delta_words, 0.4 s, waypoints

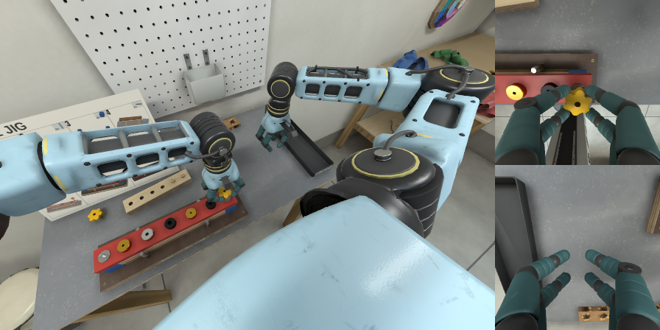R 84 455 405, -1 100 0, -88 -1 -47, 19, tips 18 -18 131, 19 18 131, -19 18 131, -19 -18 131. L -66 455 224, 0 100 0, 89 0 46, 19, tips 19 18 131, 19 -18 131, -19 -19 131, -19 19 131. Base. Camera 577, 0 82 57, 100 0 0

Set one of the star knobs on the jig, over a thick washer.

R right 0 tipaway 0 open 1t500500500i500500501m500500500r500500500 L left 1 down 4 tipaway 0 close 15t500491497i501517493m501516494r501483494 B500500500
